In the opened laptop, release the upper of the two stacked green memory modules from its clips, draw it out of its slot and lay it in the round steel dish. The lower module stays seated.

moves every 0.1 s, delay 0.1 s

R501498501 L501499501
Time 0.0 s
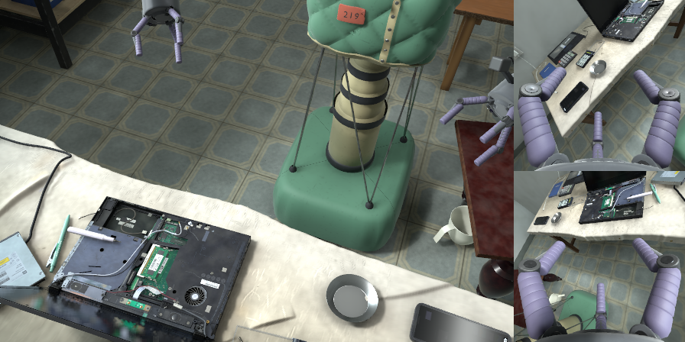C551 R448665470513549414403490480102e458551544 L591659398423540450443494582102e655551450

R500500501 L501500501
R500505501e500507499 L501505501e500508499
R500512501e500514499 L500511501e500513499
R501519500e500522499 L500519501e499522499
R501525500e499527499 L500525500e499528499
R501530500e498532498 L501531500e500533498
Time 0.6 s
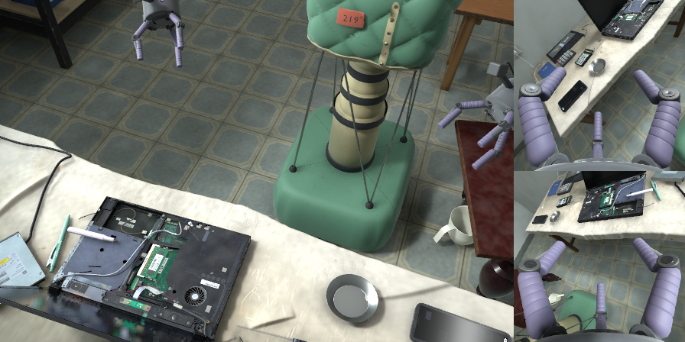C551 R448670470513549414403490480102e458557544 L591664399423540450443494582102e655557449

R501531501e498533499 L501532500e500534498
R500530501e499532499 L501531501e500533498
R500526501e499528499 L501525501e500528499
R500524501e499527499 L501524501e500526499
R501523501e500525499 L500523501e500525499
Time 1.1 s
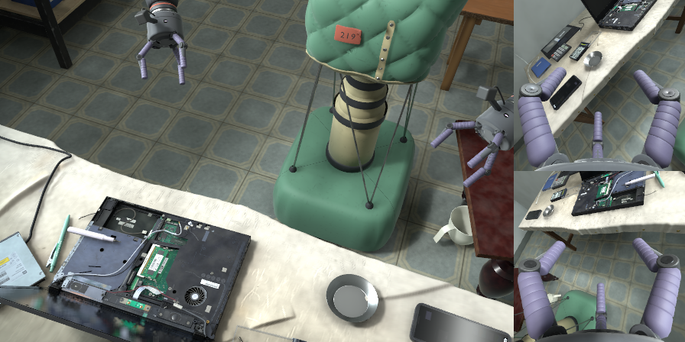C551 R448683470513549414403490480102e457570544 L591677398423540450443494582102e655570449

R501525501e500527499 L500525501e500527499
R501525501e500528499 L500525501e499528500
R501524500e500526499 L501524501e500526499
R500523500e500526499 L501524500e499526500
R500521500e500524499 L501522500e500524499
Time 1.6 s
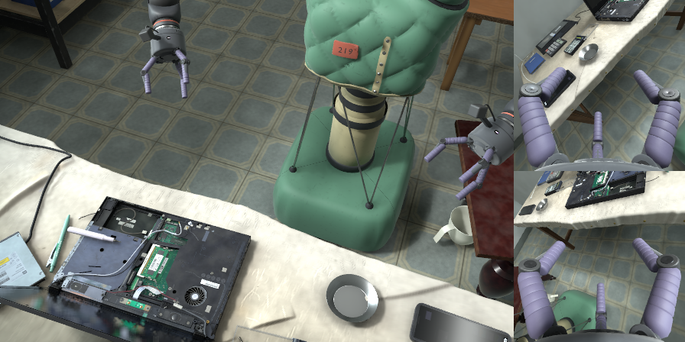C551 R448694470513549414403490480102e457581544 L591688399423540450443494582102e655581449

R501524501e500526499 L500524500e499526500
R501521501e500524500 L500521501e500524500
R501522501e500524500 L500521501e499524500
R500518501e502522500 L501518501e500521502
R501515501e502518500 L501515500e499517502
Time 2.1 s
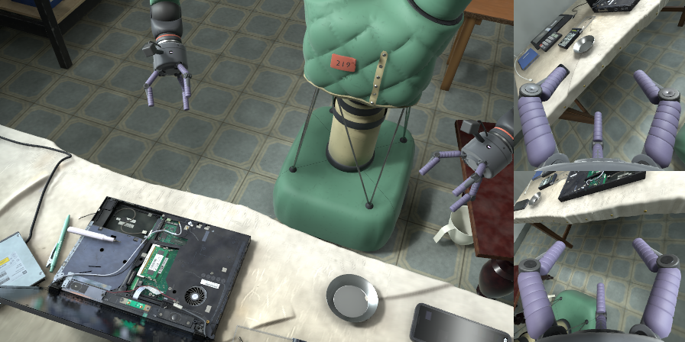C551 R448704471513549414403490480102e458591544 L591698399423540450443494582102e655591449

R500507500e501510500 Le499511501
hold
hold
hold
hold
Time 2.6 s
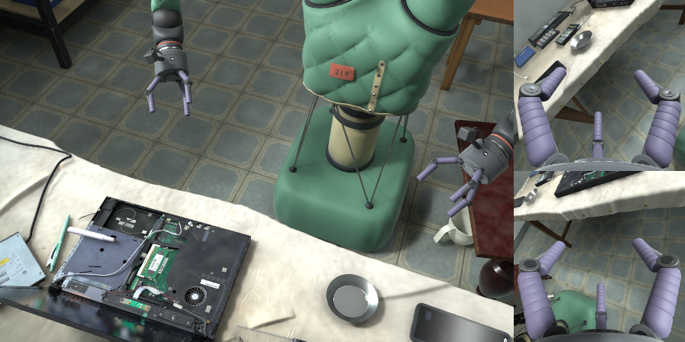C551 R448707470513549414403490480102e458594544 L591701398423540450443494582102e655593450

hold
R502494480502504501473 L481496495502498500481
R503489458503507501460 L461493488505496500465
R504483441505510501460 L445489483507494499500
R503481438505511501460 L442488482508494499460
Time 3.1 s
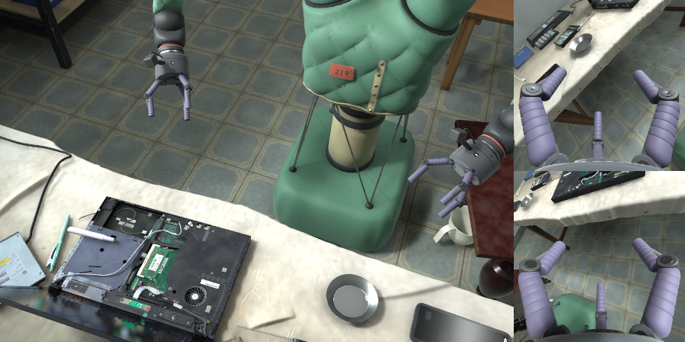C551 R449705459507552415402490486092e461591537 L581700395425542449440491580090e647592448

R503478439505511501460 L443485483508494499460
R504477440505511502460 L443484483508494500461
R504476439505511502460 L443483482508494500500
R504478439505511502460 L443483483508494500479
R504480438505512501460 L443483483508494499500
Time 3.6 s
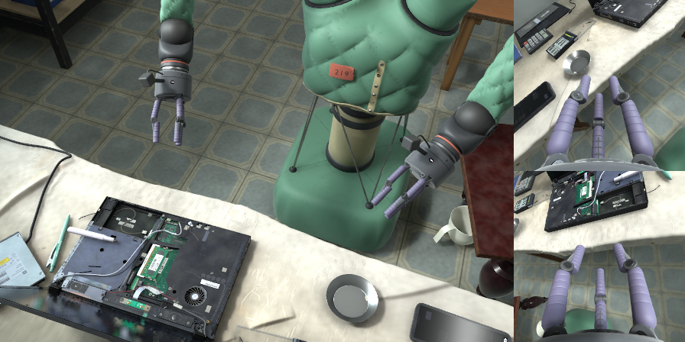C551 R450696433492559419401489501033e471584523 L556694387430549448433482572026e629586446

R503484438505512501467 L444483483508494499474
R504490442505511501500 L448485484507494499500
R504495447505510501500 L452487485506495500500
R503499455504508501500e523524474 L459490489505496500500
R502501466503506501500e528532487 L470492491504497500500
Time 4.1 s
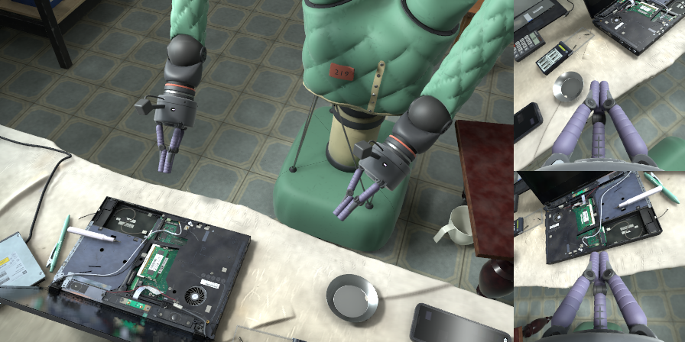C551 R451692408480564426402487516002e481588509 L534689380435556448428476564002e613584446

R502503477502504501500e531539499 L480495494503498500500
R502502484501503501500e532543505 L486496496502498500500
R502503487501503501500e530544506 L487497497
R501502487e528544502 L487496496501498500500
R501502488501503501500e524540499 L487498496502498500500
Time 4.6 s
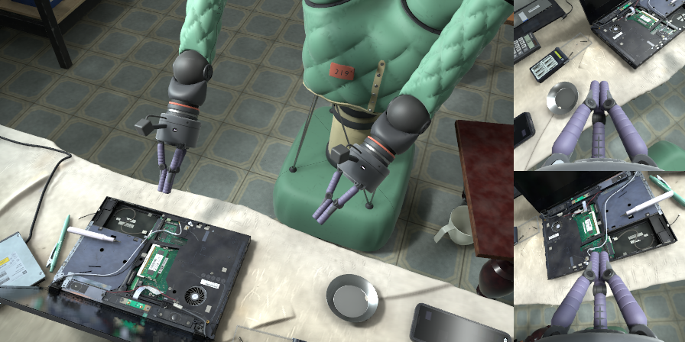C551 R451694400476566429403486519002e491601509 L527687378437557448426474562002e609585446

R501502487501503500500e519535496 L487498497
R501502487501503500500e514529493 L487497497502499500500
R500504483501503501500e511528488 L484497495502498500500
R501507479501504501500e508528481 L479499493503498500500
R502510476502505501500e508529477 L475499493503497500500
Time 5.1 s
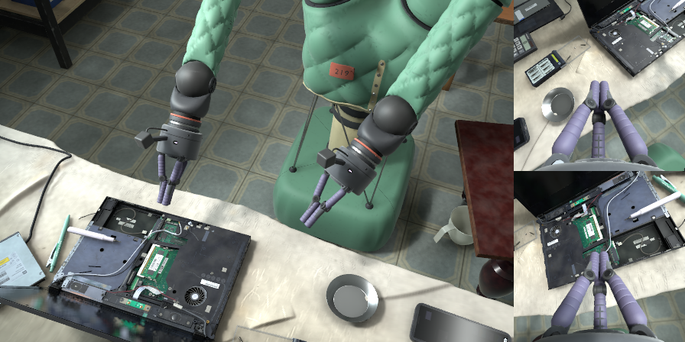C551 R452697393472567431404485524002e500617507 L520687376438560449424472558002e603586446

R502511474502505501500e506526474 L473499491503497500500e480516502
R501509478502504501500e503520476 L472500492504497500500e481525511
R501505486e501512484 L470501491504497500500e479535515
Re500506492 L469503491504497499500e478541517
R501498500499501500500 L467504491504497499500
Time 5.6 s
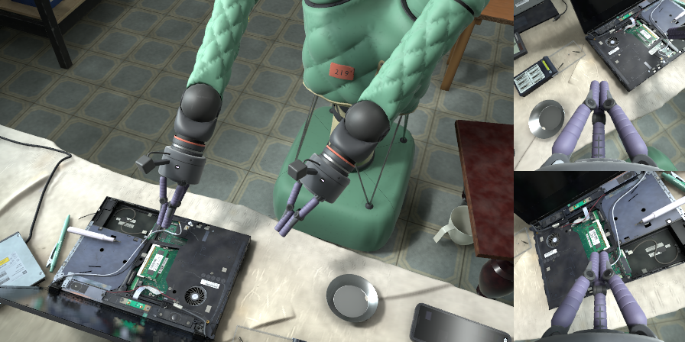C551 R452701385468569435406483528002e502624499 L507688371441563450421469553002e594597450

L461507489505496500500e469542506
L453511486506495500500e459542495
R500498500 L449514484507494500500e455539489
L449516484506494500500e453542488
L462513487504495500500
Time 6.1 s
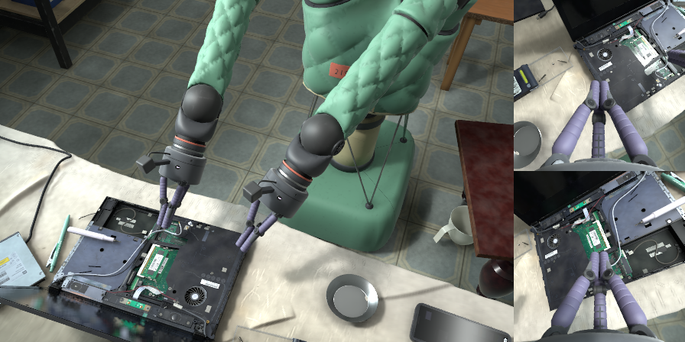C551 R452701384468568434406484529002e502624499 L488694365445569452418465545002e578613449

L478507493502497500500
hold
hold
hold
hold
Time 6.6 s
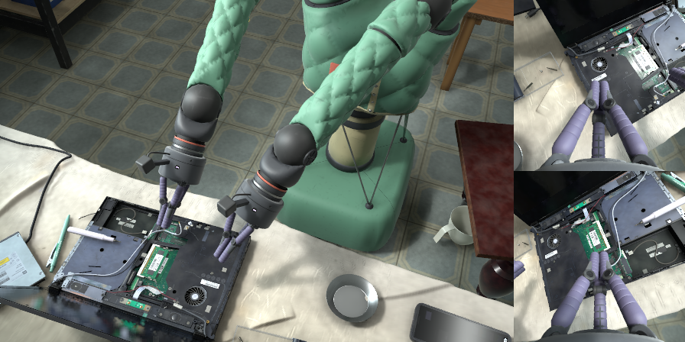C551 R452701385468568434406484529002e502624499 L482697364446570452416464542002e573619449

hold
hold
R502497501 L502497501
R502496501 L503496501
hold
hold
L501498501
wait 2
R499509487e492505482 L495514495e491513491
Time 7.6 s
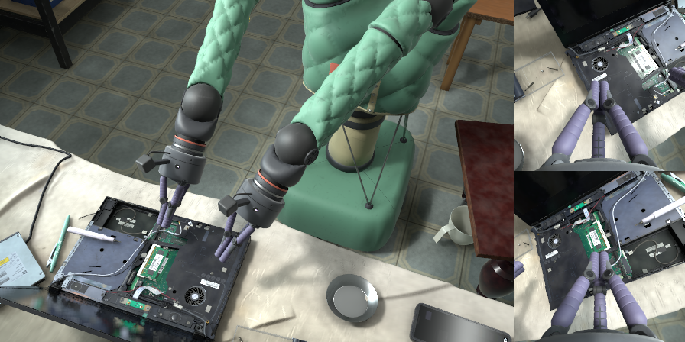C551 R452700385468568434406484529002e502624499 L482696363446569452416464542002e573618449

R496519473e486512468 L491530490e485524486
R495525469e485515463 L491538490e485528484
R496522476 L495532494e490523489
R498513488 L500518499e495514493
R500508496 L502511502e497509495
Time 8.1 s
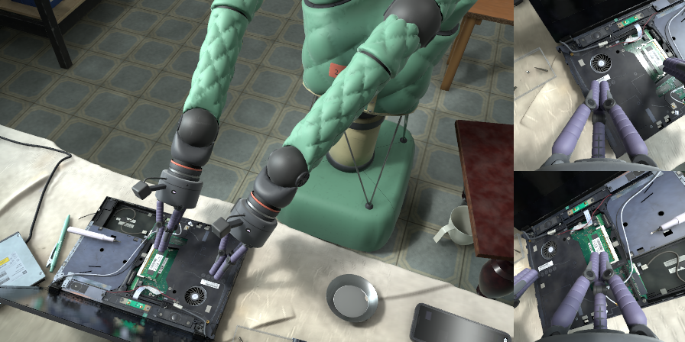C551 R450709375468569435406484529002e498628489 L479708360446570452417464542002e569626444

R501505502500500500500e496503495 L502511502
R503503506e497497500 L501511501
R504503509 L501513501
R504503510 L502517502
R504503509 L502519502
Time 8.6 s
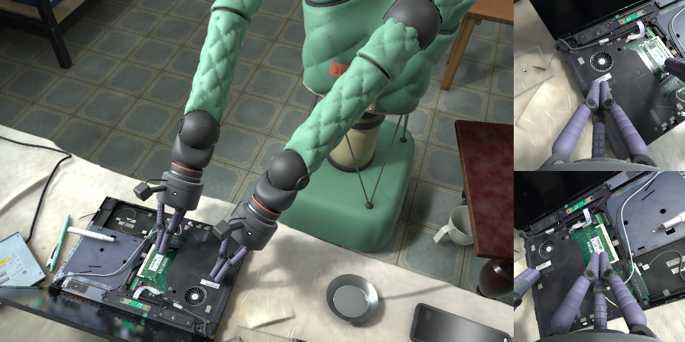C551 R451710376468568434406484529002e498628489 L479710360446568451417464542002e568627443

R503502507e498495502 L502521502
R502498504 L502522502
R500495499
R495494483
R490493468
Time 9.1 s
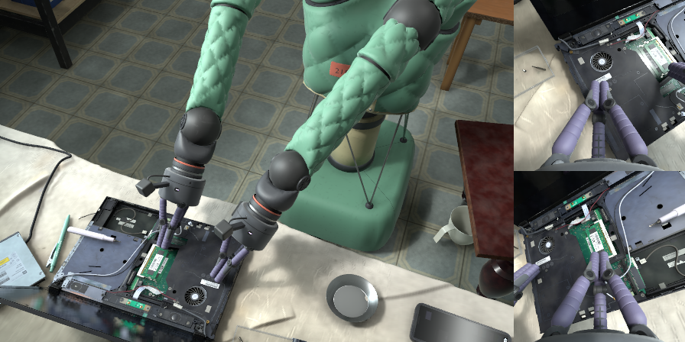C551 R450709376468569435406484529002e496626488 L479710360445568451417463542002e569628443

R488498460 L501522502
R488500461
R492504471
R496507483
R498506491
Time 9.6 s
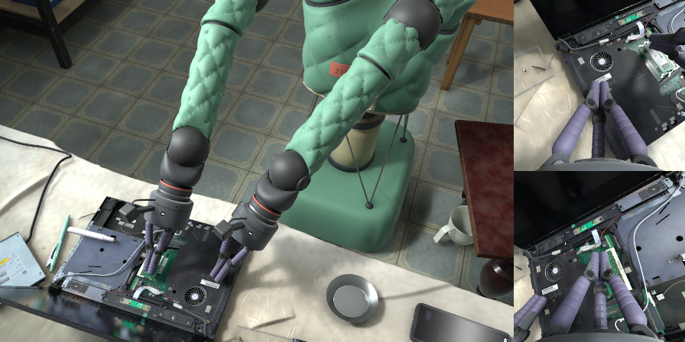C551 R446710363468569435406484529002e493631476 L479710360445568451417463542002e569627443

R498503493
R498503492
R498503492
R498503493
R499502494
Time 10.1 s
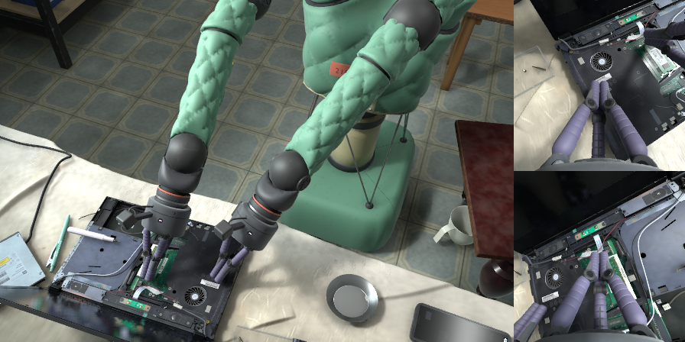C551 R445710360468569435406484529002e493633474 L479710360445568451417463542002e568628443

R500497497
R502492501500500500510
R503488504499502496506
R504487507499504492511
R504489509499505489500
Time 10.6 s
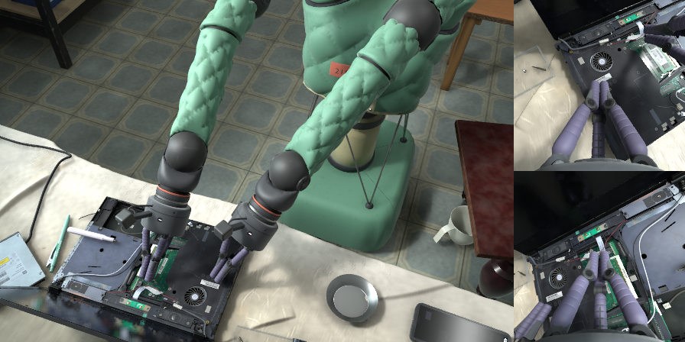C551 R446707361470569435406487531012e492629475 L479710360445568451417463542002e568628443

R504491510499506488514e493481506
R505495512499507485500e491481507
R506500513499508483500
R505502511499506487500
hold
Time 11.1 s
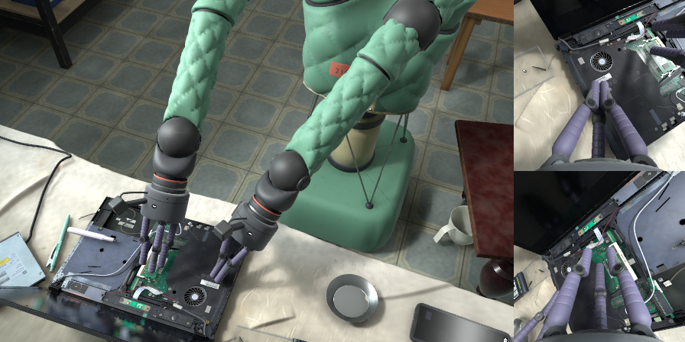C551 R448706366478574436409507540026e488621477 L479710360445568451417463542002e568628443

hold
hold
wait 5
R500500499
R500502498
hold
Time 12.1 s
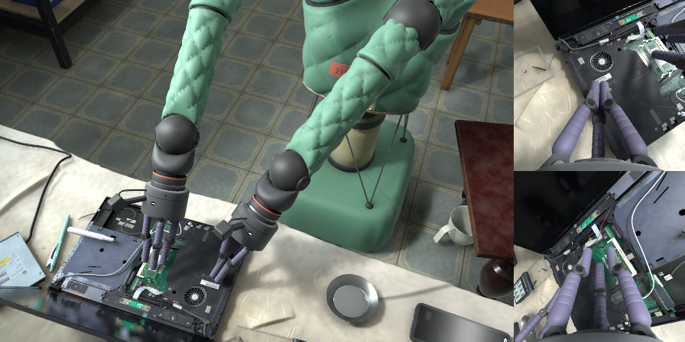C551 R448706366479574436409509541026e488621478 L479710360445568451417463542002e568628443

R500502499
hold
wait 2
R499503499
R499507499
R499510499
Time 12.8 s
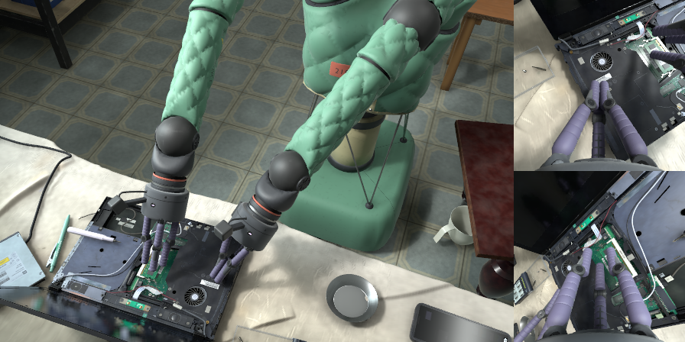C551 R448706366479574436409509541026e488621477 L479710360445568451417463542002e568628443

R499509500
R497505501
R494502502501499500500
R493501502502494504500
R493501502504489510500
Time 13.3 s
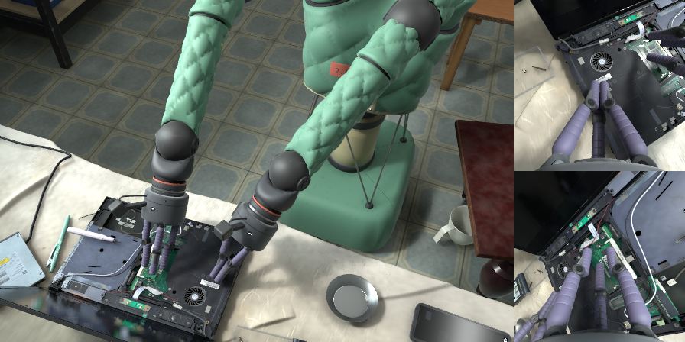C551 R448709366480574436409509540027e487623477 L479710360445568451417463542002e568628443

R494500502505485514500
R495500502506483516500 L502522502
R496500502506482517500
R497500503506482517500
R497500503506482518500
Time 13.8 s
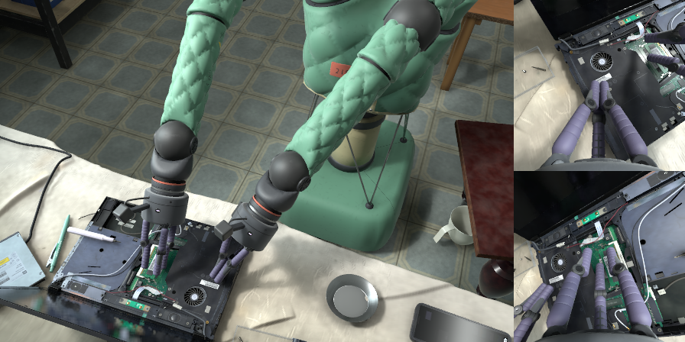C551 R449709365481574436402490518026e487621476 L479710360445568451417463542002e568628443

R497499504506482517500
R497499504506482518500
R497499504506482517500 L502522503
R497499504506483517500
R498499503506485517500
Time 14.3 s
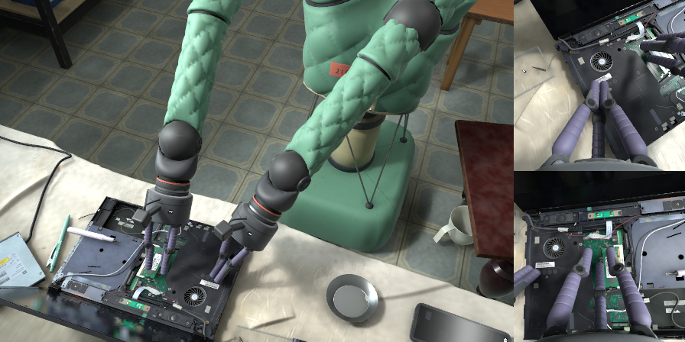C551 R451709365481574436406467490025e486619476 L479710360445568451417463542002e568628443

R498499502507490519500e515512501
R498499501508495522500
R497498500507500522500
R497497500506503521500
R496497499504503514500
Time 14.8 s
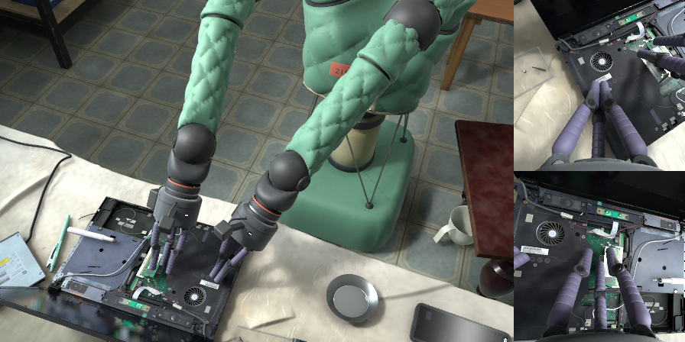C551 R452709366467573440420445476024e496626476 L479710360445568451417463542002e568628443

R496498500502502508500
hold
L501522504
hold
hold
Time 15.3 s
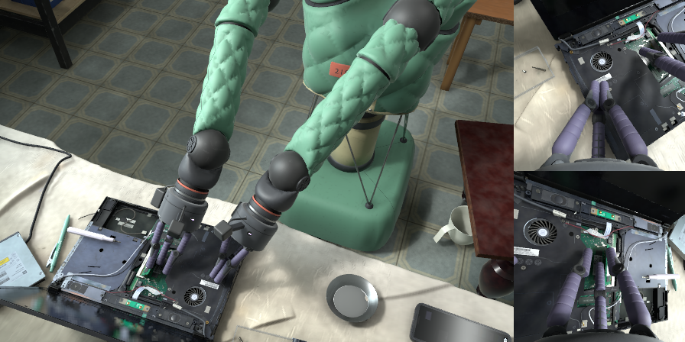C551 R451709366459571443426438476026e499629476 L479710360445568451417463542002e568628443

hold
R500500500 L502522503
hold
hold
hold
